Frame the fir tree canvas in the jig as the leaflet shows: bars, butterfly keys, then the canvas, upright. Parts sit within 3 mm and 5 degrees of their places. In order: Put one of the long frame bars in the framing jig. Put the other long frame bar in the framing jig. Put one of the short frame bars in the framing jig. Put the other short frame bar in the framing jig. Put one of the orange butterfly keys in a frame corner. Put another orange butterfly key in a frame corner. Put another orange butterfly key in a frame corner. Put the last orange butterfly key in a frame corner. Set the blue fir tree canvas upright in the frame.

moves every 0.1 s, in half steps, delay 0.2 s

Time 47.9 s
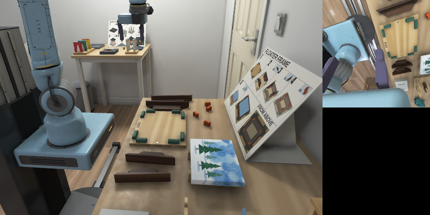C527 R483538474499599512598503481072e406478439

hold
R506514502500488500500
R516538506497470500460
R526564509496450499460
R535582512496434499460
R539592513496428499470
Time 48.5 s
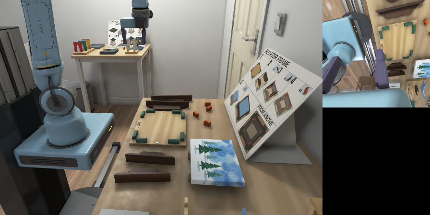C527 R485543475498599510600503496060e409479439

R541598514494424498500
R541596514495424496500
R539594513497424495500
R541598514497424495500
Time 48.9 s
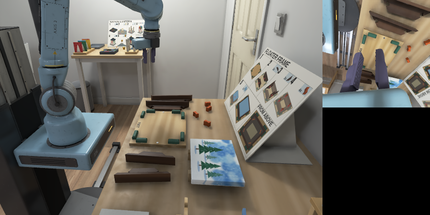C527 R493564478494600505587502548023e424480444

R541598514497426495500
R541600514497428495500
R539600513500428494500
R531588510500442494500
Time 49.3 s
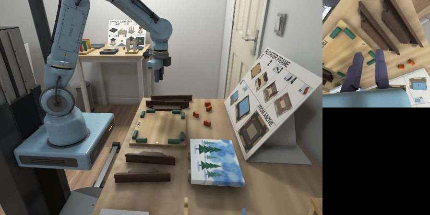C527 R502585481496600501548501588023e441485449

R520566507500462497500
R512540505500478497500
hold
R500502500
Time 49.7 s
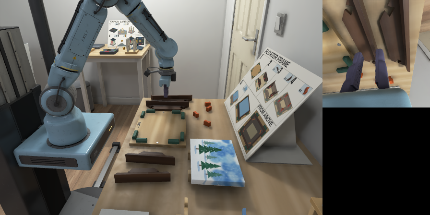C527 R507602483498600500512500599023e456493452

hold
hold
R501510498
R501526496
R500536494
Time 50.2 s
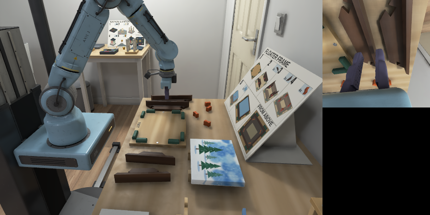C527 R508603483499600500510500599023e458494452

R498534493
R500524494
R501516496500500500477
hold
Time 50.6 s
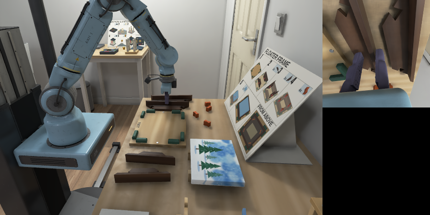C527 R508610482499600500510500599023e461496453

hold
hold
hold
hold
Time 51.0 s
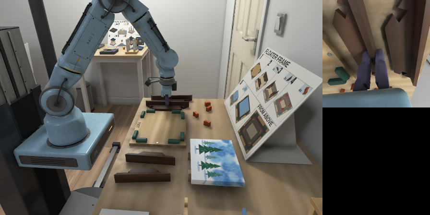C527 R508612481499600500510500599008e463497454

hold
R497484497500498500500
R494460492500492500500
R482446472500474500500
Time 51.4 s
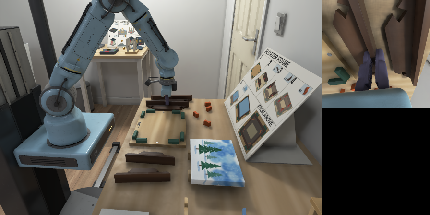C527 R508612481499600500510500599007e463497454

R469450447500448500500
R461462429500432500500
R457478424499428502500
R457490424499426502500
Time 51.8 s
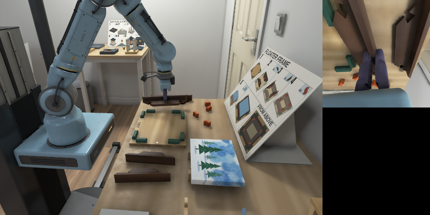C527 R504602475500600500490500599007e454491447

R456496422499424502500
R456500422500426500500
R456506422500426500500
R456510422499424502500e467490459
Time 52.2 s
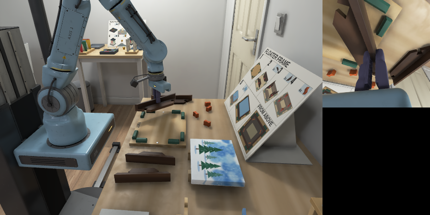C527 R495599458499600500439499579007e445486436

R455512424499424502500
R461516435499436502500
R469516450500450500500
R484512470500470500500
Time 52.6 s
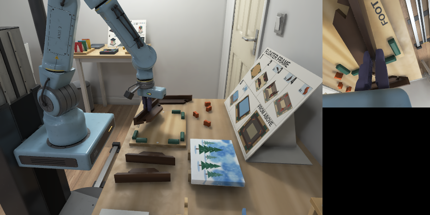C527 R485601442499600500406499535007e437484428

hold
R501502498500498500500
R502500501
hold
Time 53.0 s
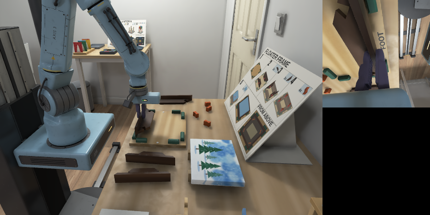C527 R481603435499600500401499511007e436484425

R500504503
R502512504503500500500
R502518504
R500522503
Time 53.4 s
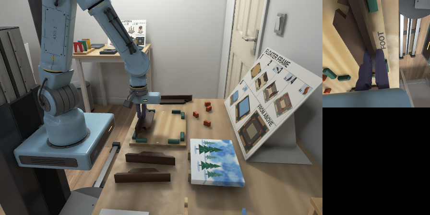C527 R481603435499600500401499511007e436484424

R499518502
R498512499
R497506500
hold
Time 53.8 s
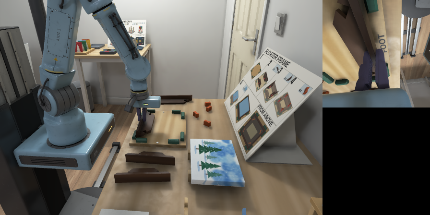C527 R481608436499600501401499511007e441486423

hold
R500502500500500500516
hold
hold
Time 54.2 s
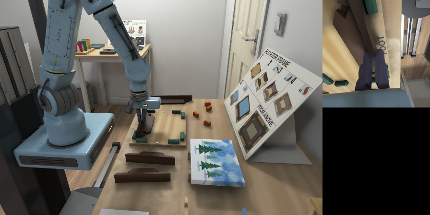C527 R481608436499600501401499511007e441486423

hold
hold
R497496500
R494492500
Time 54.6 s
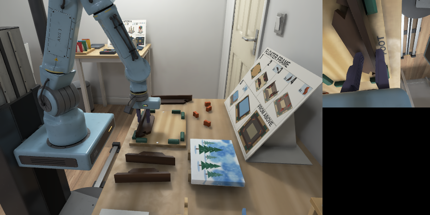C527 R481608436499600501401499511023e441486423

R494478500500498500500
R500460503
R513454522492482501500
R532466549479458500500
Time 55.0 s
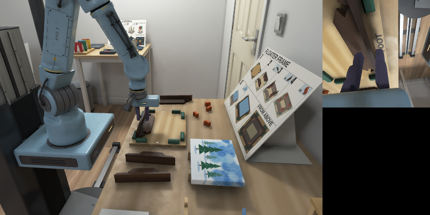C527 R480605436499600501401499510023e439485424

R549480569471442496500
R555486577470436492500
R556490579469434490500
R557494581471434485500
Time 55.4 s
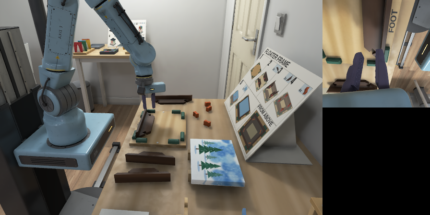C527 R488598447503599486403500478023e437484430

R560496583473432482500
R562498585476432479500
R560500583480432475500
R562500588481430470500
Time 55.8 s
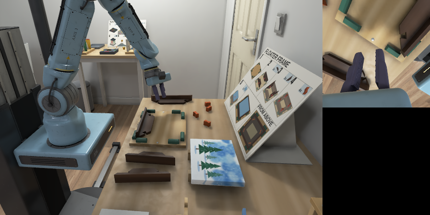C527 R500597464525593472425500434023e447487440

R559502585484434470500
R558506586489436470500
R551512578495442472500e524520539
R539516560497456479500
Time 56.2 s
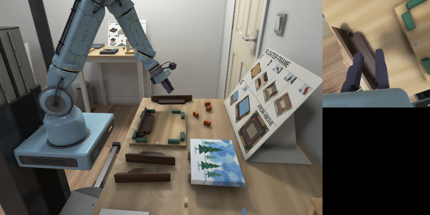C527 R513598483556581481467500405023e454491451

R523516538499470486500
R511510515
hold
hold
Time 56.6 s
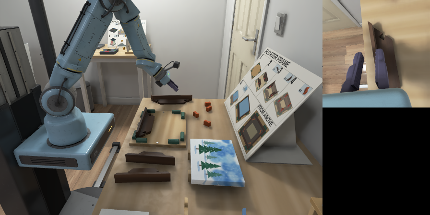C527 R520601495570572498496501400023e459496457

R500500497500500500500
R500502497
R500520497497500500500
R498540499
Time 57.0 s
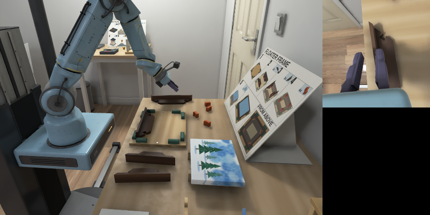C527 R521601495570571498496501400023e460496457

R499544502
R499534504499500502500
R500522506
R500512503500500500477
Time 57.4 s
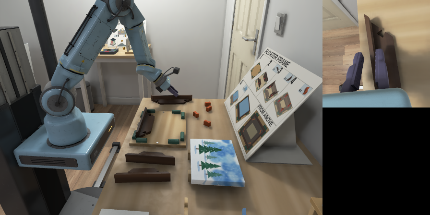C527 R520608495570572497496500400023e464500459

R500504500
hold
hold
hold
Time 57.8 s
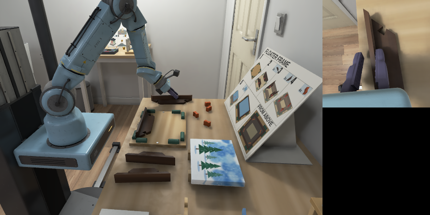C527 R520611495570572497496500400023e467502461

hold
hold
hold
R500498497
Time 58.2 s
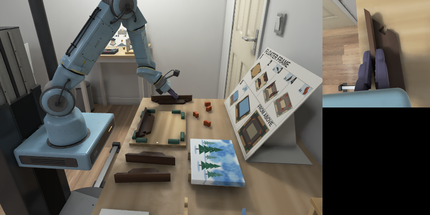C527 R520611495570572497496500400007e467502461

R500482484500510500500
R500466466500522500500
R499462433500542500500
R498468401500564500500
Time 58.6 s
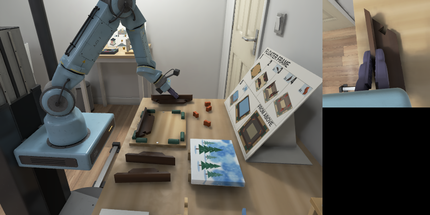C527 R520608493569572494491500400007e466501460

R498474385498574499500
R497480384498576499500
R494484381499578502500
R493486383499576502500
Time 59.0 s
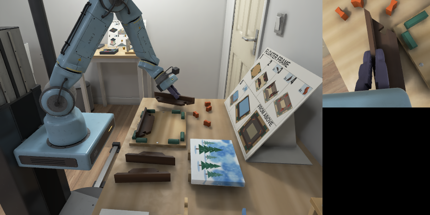C527 R520602472560571463448500415007e460496457

R493488383498578499500
R493494386498578499500e526512464
R490498386500578500500
R490504392500574500500
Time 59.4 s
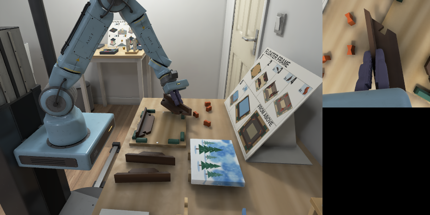C527 R518599447530571436410499457007e462496452

R492510417499558502500
R494518442499540502500
R496514470498522499500
hold
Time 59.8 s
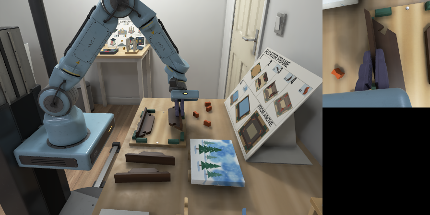C527 R517601426495571429400498505007e469500444

R500500500500500500500
hold
R500502500
R502510501
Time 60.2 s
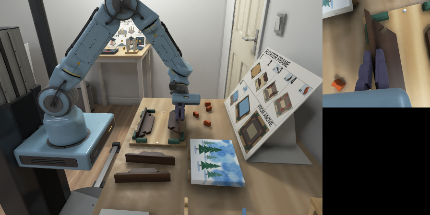C527 R516602424491570429401499511007e471502443

R500518503503500500500
R499522502
R498522499
R500518500
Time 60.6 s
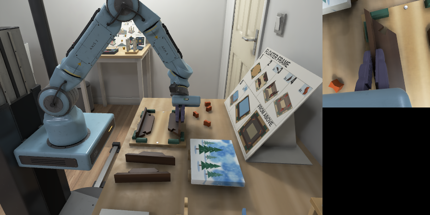C527 R516605424492571430401499511007e472503442

R502512501
hold
hold
R500500500500500500516
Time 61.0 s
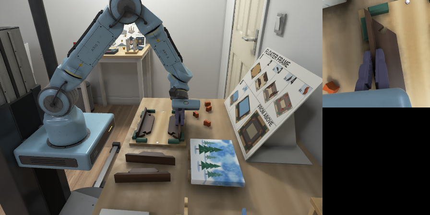C527 R516608424491571430401499511007e474505443

hold
hold
hold
hold
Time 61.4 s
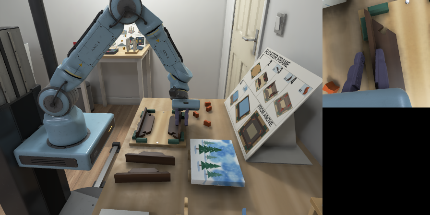C527 R516608424491571430401499511023e474505443

R497496500
R494490500
R493472499
R494456495501504498500
R480456465504524498500
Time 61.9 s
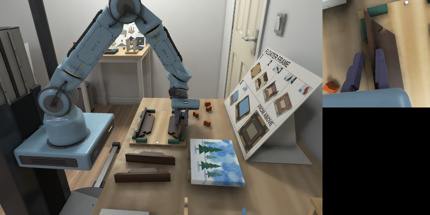C527 R516607424491571430401499511023e473504443

R462470433507546498500
R451482413510560498500
R446488409511566496500
R448496410510564495500
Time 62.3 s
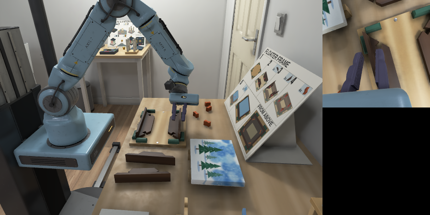C527 R511599417481573434404499527023e468499438

R451498413508562494500
R451500416507562492500e488500434
R454502418505560494500
R456506420505560494500
